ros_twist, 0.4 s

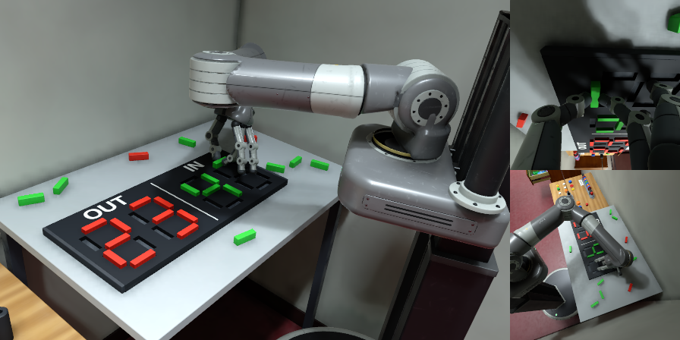R 510 -213 843, 8 33 -94, -94 34 4, 10, tips 0 -18 175, 30 95 176, 0 15 178, -30 96 176. Camera 154 883 1439, 20 -86 -48, -95 -28 11

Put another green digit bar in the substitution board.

twist: {linear: {x: 0.000, y: 0.002, z: 0.013}, angular: {x: -0.02, y: 0.01, z: 0.00}}
gripper: {position: 0.015}
thumb: {thumb_x: 0.000, thumb_y: -0.036, thumb_z: 0.010}
index: {index_x: 0.000, index_y: 0.000, index_z: 0.000}
middle: {middle_x: 0.000, middle_y: 0.052, middle_z: 0.018}
ring: {ring_x: 0.000, ring_y: 0.000, ring_z: 0.000}
